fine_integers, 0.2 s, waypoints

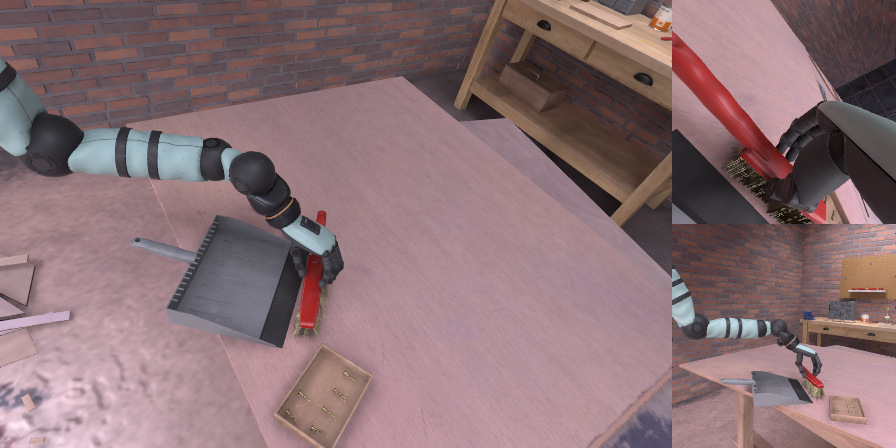R 512 -343 883, -10 -29 -95, 83 -55 8, 30, tips 15 24 124, 22 68 125, 5 69 125, -12 65 122, -32 64 109. Base. Camera 222 -725 1536, 44 53 -72, 85 -51 15
51192,-34254,88276,25770,13577,-3255,2956,1506,2404,12408,2239,6841,12528,500,6879,12485,-1238,6509,12175,-3162,6401,10939,0,0,0

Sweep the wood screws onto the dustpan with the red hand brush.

49375,-32929,88376,26401,12641,-3521,1473,1890,6264,10769,2045,4599,11817,500,5506,11923,-1138,5907,11974,-3187,6420,10942,6,-9,0
